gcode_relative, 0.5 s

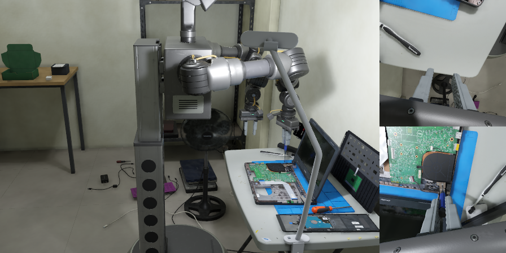R 505 44 138, 3 0 -100, -33 94 -1, 11. L 372 216 116, 0 0 -100, -100 -4 0, 33. Base. Camera 0 -1473 803, 4 93 -36, 100 -4 1

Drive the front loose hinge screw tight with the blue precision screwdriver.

T1 G91 G1 X3.7 Y-1.1 Z-2.6 A0.1 B1.7 C58.6 S0.3
